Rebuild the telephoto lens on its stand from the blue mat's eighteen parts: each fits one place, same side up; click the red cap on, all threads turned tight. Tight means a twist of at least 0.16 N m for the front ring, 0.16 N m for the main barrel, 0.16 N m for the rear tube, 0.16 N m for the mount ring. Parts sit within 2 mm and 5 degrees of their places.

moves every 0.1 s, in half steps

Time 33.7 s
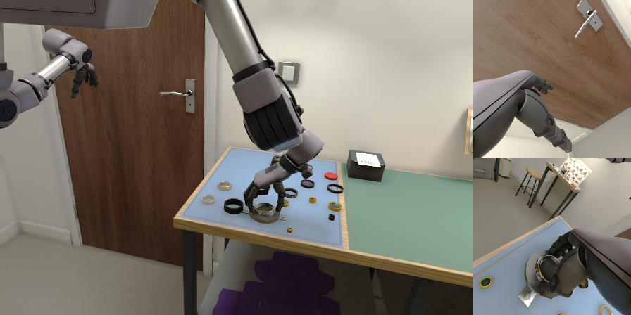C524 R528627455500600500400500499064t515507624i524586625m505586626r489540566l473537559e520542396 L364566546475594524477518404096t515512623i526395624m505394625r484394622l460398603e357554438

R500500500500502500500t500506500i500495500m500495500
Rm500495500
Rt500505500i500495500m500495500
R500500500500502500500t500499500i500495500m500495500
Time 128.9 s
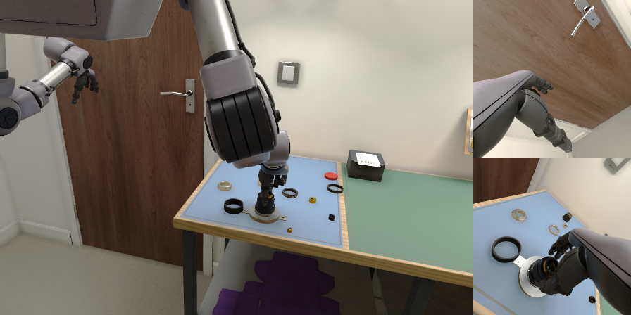C524 R528617456501600499506501600054t515512625i524581626m505581626r489540566l473538559e505534362 L364571546475594523477518404096t515512623i526395624m505394625r484394622l460398603e357558438

R500500500501404503500
R501498498499406502500
R499498497499402502500
R500498500499396504500
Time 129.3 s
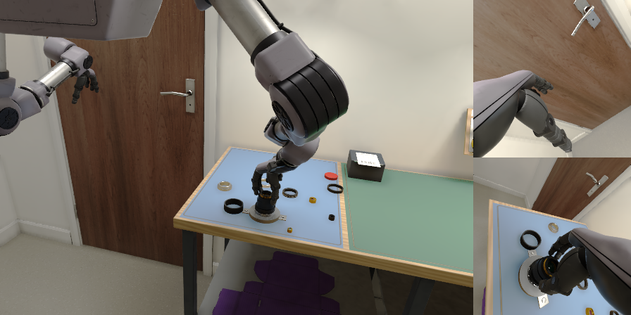C524 R528617456502600500438501578054t515512625i524581626m505581626r489540566l473538559e529525370 L364571546475594524477518404096t515512623i526395624m505394625r484394622l460398603e358558438

R500498500499390504500
R498498499499386504500
R499498497497388501500
R500498500497396501500
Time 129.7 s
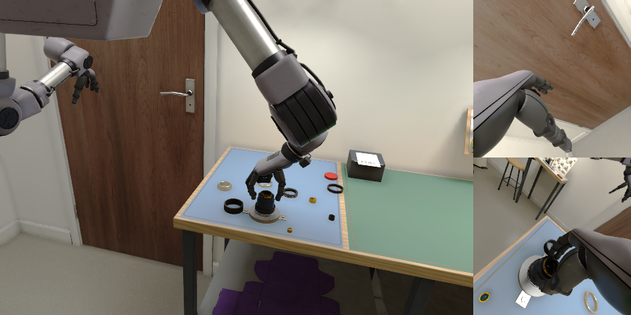C524 R528617456501600501400501506054t515512625i524581626m505581626r489540566l473538559e531535385 L364571546475594524477518404096t515512623i526395624m505394625r484394622l460398603e358558438

R500498500497438503500
R500498500497480501500
R501500496
hold
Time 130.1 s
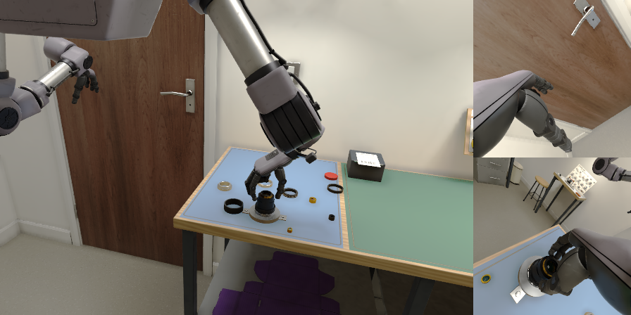C524 R528617456500600501401500488054t515512625i524581626m505581626r489540566l473538559e527541391 L364571546475594524477518404096t515512623i526395624m505394625r484394622l460398603e358558438

hold
Rm500499500
Rt500504500i500496500m500496500
Rt500505500i500495500m500495500
R500500500500502500500i500495500m500495500
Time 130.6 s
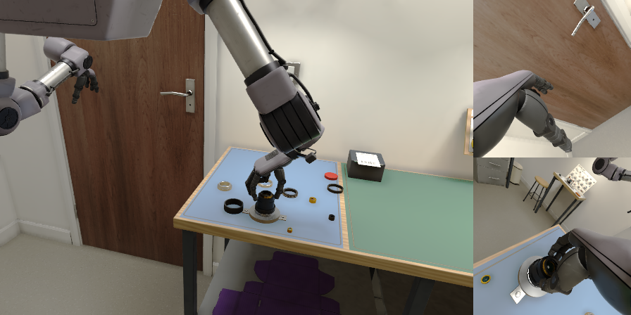C524 R528617456500600500401500489046t515516625i523577626m505577626r489540566l473538559e527541391 L364571546475594524477518404096t515512623i526395624m505394625r484394622l460398603e357558438

Rt500504500i499495500m500495500
R500500500500502500500t500499500i499494500m500495500
Ri499494500m500494500
R500500500500502500500t500506499i500497499m500497499
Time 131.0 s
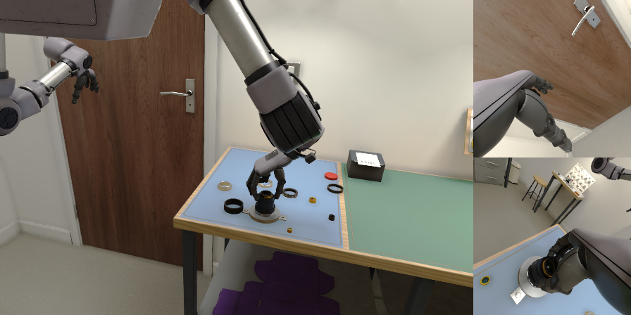C524 R527617456500600500400500490043t515515625i523573626m505572626r489540566l473538559e527541391 L364571546475594524477518404096t515512623i526395624m505394625r484394622l460398603e357558438

Rt501521496i499492498m500493497r500500498l500500498
R502500501500502500500t503533491i499486496m500488495r500500497
R500500500500510500500t504535489i499483495m500484494l500500497
R500500500500546500500t504535489i499482495m500482494r500500497
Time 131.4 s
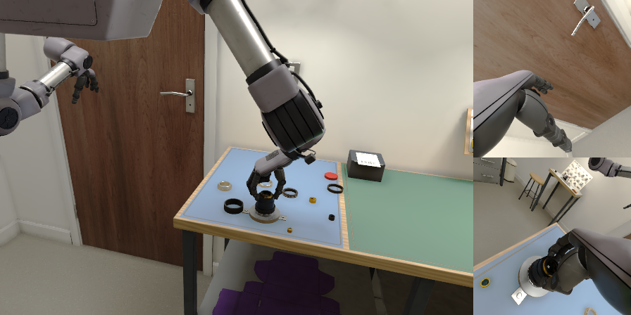C524 R528617456500600500400500499039t515518624i523572625m505573625r489540563l473538557e528540390 L364571546475594524477518404096t515512623i526395624m505394625r484394622l460398603e357558438

R499500502500584500500r500500497l500500498
R499500502500602500500l500500498
R499500502500610500500r500501497l500500498
R499500502501608498500
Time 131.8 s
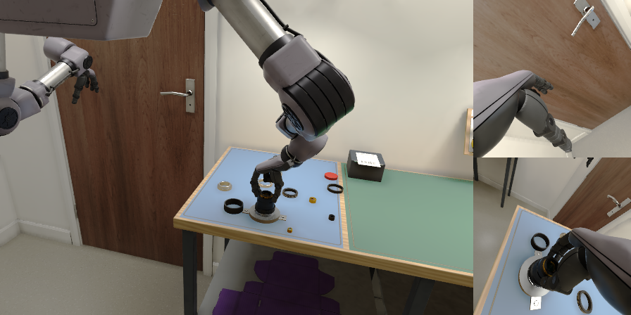C524 R528617456500600499428501569039t514519624i523572625m505573625r489541559l473538554e534527376 L364571546475594524477518404096t515512623i526395624m505394625r484394622l460398603e357558438

R499502502501604498500r500501497l500501498
R499500502503602499500
R499500502503596499500
R499500502501596498500r500501499l500501498
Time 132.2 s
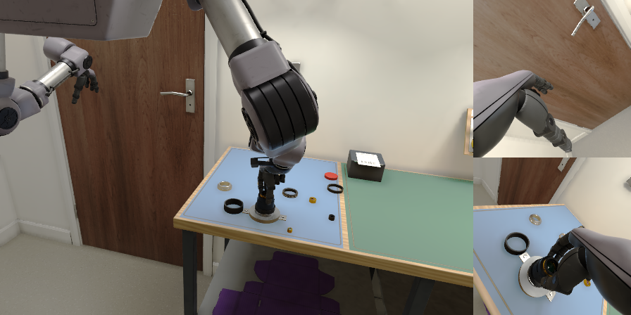C524 R528617456499600500494500600039t514519624i523572625m505573625r488541557l473539553e518529364 L364571546475594524477518404096t515512623i526395624m505394625r484394622l460398603e357558438

R499500502501598498500
R499500502501602498500
R499500502499604497500
R501500503499610497500
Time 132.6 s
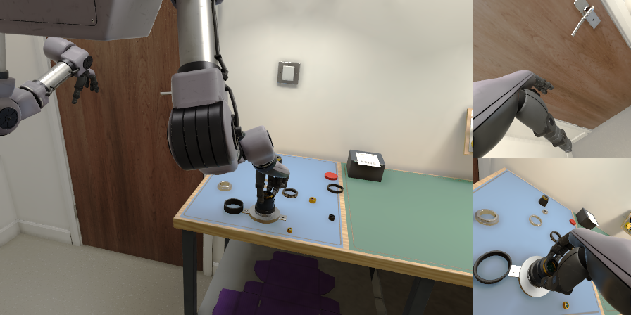C524 R528617456499600500566501575039t514519624i523572625m505573625r488542556l472540551e491540364 L364571546475594524477518404096t515512623i526395624m505394625r484394622l460398603e357558438

R501500503499614497500
R501500503500612500500
R501500503500614500500
R502500501498614499500t506535489r500501499l500501500
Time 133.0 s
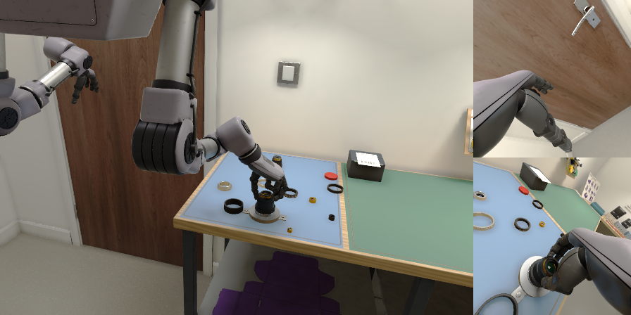C524 R528617456499600501600501500039t513519624i523572625m505573625r488542556l472540551e473550379 L364571546475594524477518404096t515512623i526395624m505394625r484394622l460398603e358558438

R500500500498616499500
R499500502498604499500
R501500503498562499500
R501500503497520501500
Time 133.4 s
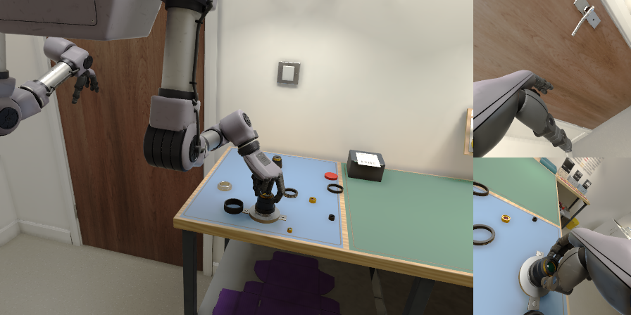C524 R528617456500600500583500444039t514519624i523572625m505573626r488543555l472541551e473557396 L364571546475594524477518404096t515512623i526395624m505394625r484394622l460398603e358558438

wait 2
Rt505525494i499488498m500487496
Rt501507499i500496499m500496499
Rt500499500i500501500m500501500
R501500503503498499500
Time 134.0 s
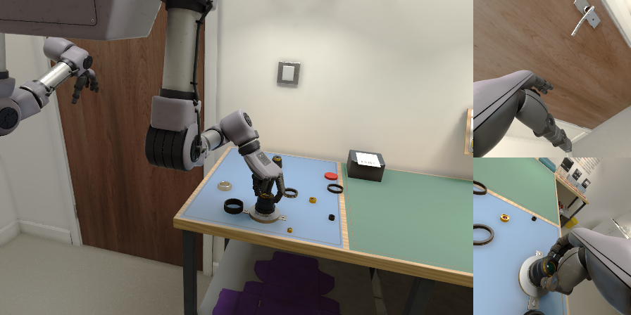C524 R528617456500600499583500444041t514517624i523574625m505573626r488543555l472541551e473557397 L364571546475594524477518404096t515512623i526395624m505394625r484394622l460398603e357558438

Rm500501500
R500500500500490500500t501500500i500501500m500501500
R499500502500454500500t500497500i500503500m500503500
R500500500500414500500t501494500i501507500m500507500r500499503l500499503
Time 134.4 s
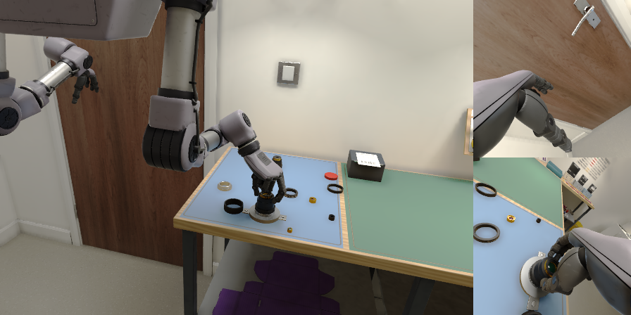C524 R528617457500600500590500457045t514516624i523575625m505576626r488543555l472541551e472556394 L364571546475594524477518404096t515512623i526395624m505394625r484394622l460398603e357558438

R499500497500392500500m500507499r500499505l500499504
R498500499500386500500t501498500m500504500r500499505l500499504
R498500499500384500500i500501500m500500499r500499505l500499504
R498500499502386501500t500501500m500499500r500499505l500499504
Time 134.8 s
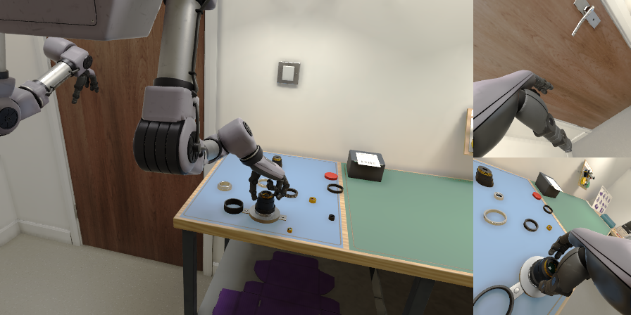C524 R528617457500600499592501538055t515511624i524581625m505582625r488542561l473539556e476548374 L364571546475594524477518404096t515512623i526395624m505394625r484394622l460398603e357558438

R498498499502388501500r500499504l500499503
R498498499502386501500t500501500r500499503l500499502
R499498497501394503500
R501498498501398503500
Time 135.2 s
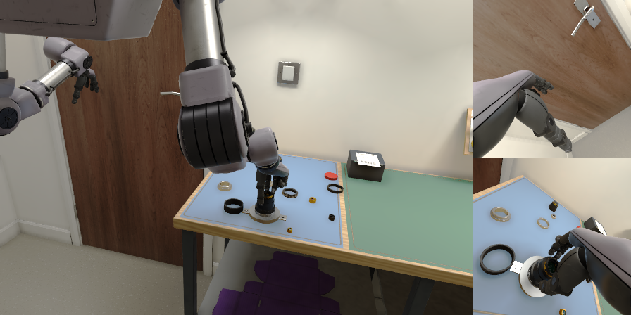C524 R528617456501600499534501594054t515512624i524581625m505581625r489540566l473538559e498537363 L364571546475594523477518404096t515512623i526395624m505394625r484394622l460398603e357558438

R500500500501402503500
R500498500501404503500
R500498500501406503500
R501498498499402502500
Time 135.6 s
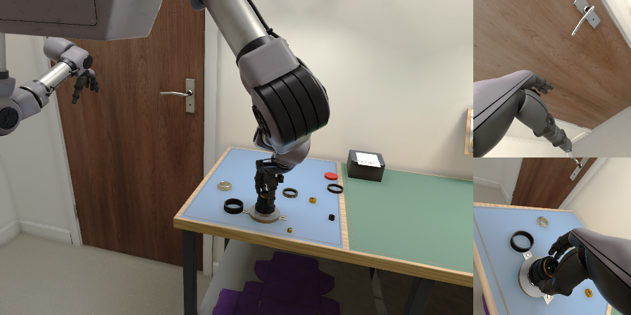C524 R528617456501600500462500592054t515512624i524581625m505581625r489540566l473538559e525527367 L364571546475594524477518404096t515512623i526395624m505394625r484394622l460398603e358558438

R501498498499398502500
R500498500499390504500
R500498500499388504500
R498498499499388504500
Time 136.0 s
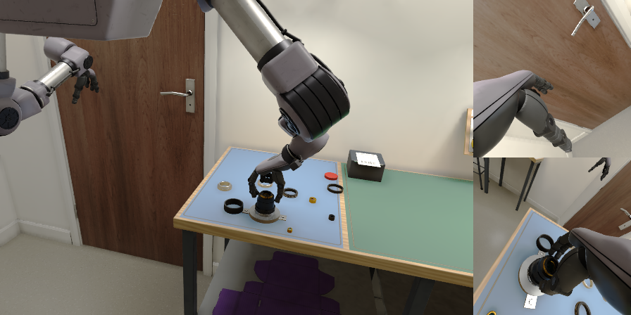C524 R528617456501600501407501536054t515512624i524581625m505581625r489540566l473538559e533531381 L364571546475594524477518404096t515512623i526395624m505394625r484394622l460398603e358558438

R498498499497398501500
R500498500497438501500
R500500500
hold
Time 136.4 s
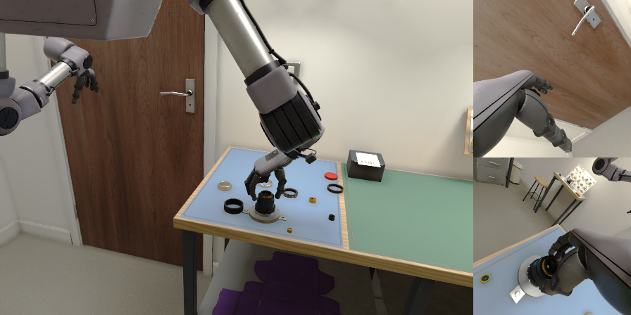C524 R528617456500600501401500488054t515512624i524581625m505581625r489540566l473538559e527541391 L364571546475594524477518404096t515512623i526395624m505394625r484394622l460398603e358558438

hold
Rt500502500i500498500m500498500
Rt500505500i500495500m500495500
R500500500500502500500m500495500
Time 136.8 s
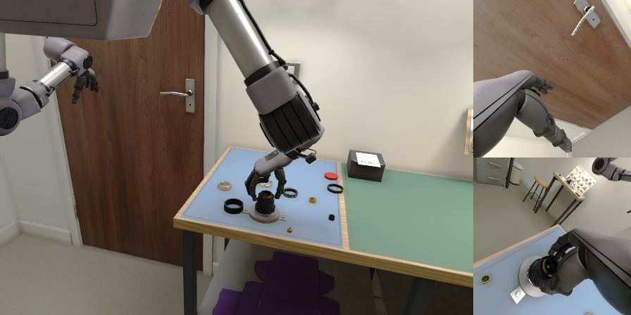C524 R528617456500600500401500489050t515514624i523579625m505579625r489540566l473538559e527541391 L364571546475594524477518404096t515512623i526395624m505394625r484394622l460398603e357558438

Rt500505500i500495500m500495500
R500500500500502500500t500499500i500495500m500495500
Ri500495500m500495500
R500500500500502500500i500501500m500495500
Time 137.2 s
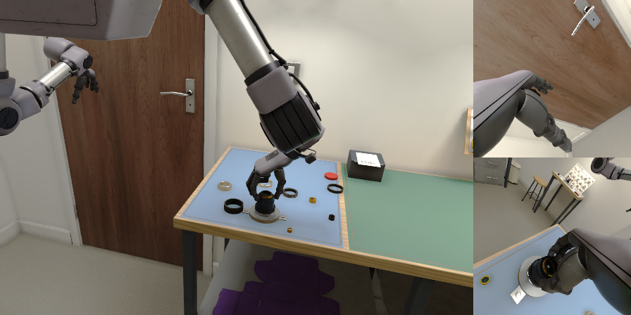C524 R527617456500600500400500490043t515515624i523574625m505573625r489540566l473538559e527541391 L364571546475594524477518404096t515512623i526395624m505394625r484394622l460398603e357558438

Rt501507499i500497499m500498499
R503500499500502500500t502521496i499491498m500492497r500500498l500500498
R500500500500508500500t503532492i499485497m500486495r500500497
R500500500498542499500t503533490i499483496m500484494l500500497
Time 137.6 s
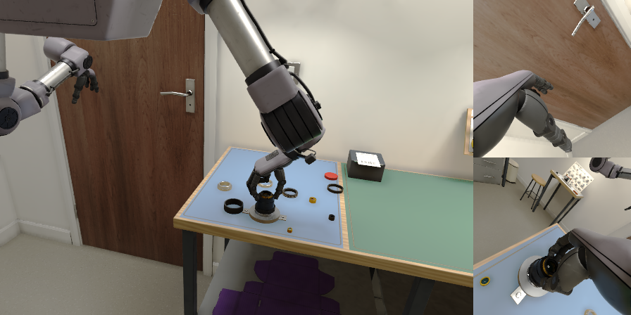C524 R528617456500600500400500493040t514518624i523573625m505572625r489540564l473538558e528540391 L364571546475594524477518404096t515512623i526395624m505394625r484394622l460398603e357558438

R500500500500578500500t504534490i499482496m500483494r500500497
R500500500500596500500m500483494r500500497l500500498
R500500500500604500500l500500498
R500500500501606498500r500500497l500500498
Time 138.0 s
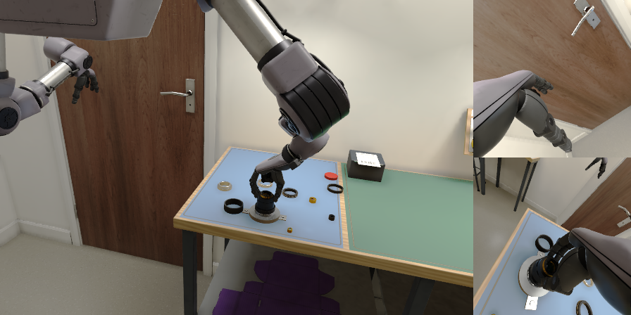C524 R528617456500600499418500557039t514518624i523572625m505572625r489540560l473538555e534528378 L364571546475594524477518404096t515512623i526395624m505394625r484394622l460398603e357558438

R500500500501606498500
R500500500503600499500r500501497l500501498
R498500499503596499500
R497500501501596498500
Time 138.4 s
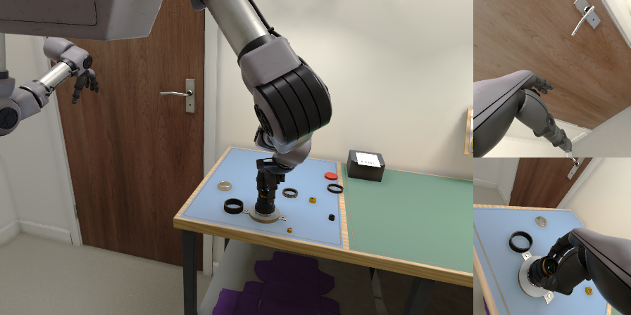C524 R528617456499600500482500598039t513518624i523572625m505572625r488541557l473539553e519528364 L364571546475594524477518404096t515512623i526395624m505394625r484394622l460398603e357558438

R499500502501594498500r500501499l500501498
R499500502501590498500
R499500502499586497500
R499500502499576497500t509534490r500501499l500501499
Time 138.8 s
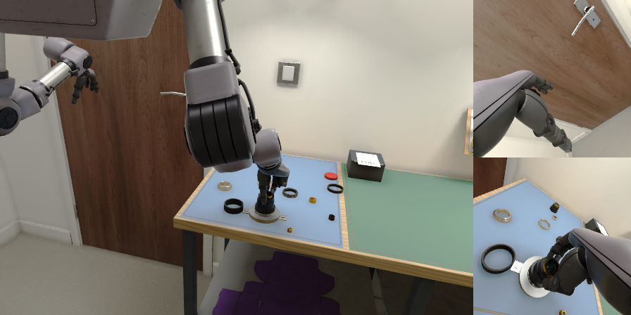C524 R528617456499600500547501588039t510518624i523571625m505572625r488542556l472539551e495538363 L364571546475594524477518404096t515512623i526395624m505394625r484394622l460398603e357558438

R500500500501564498500
R502500501501552498500t513535490m500482494
R502500501498542499500
R503500499498528499500
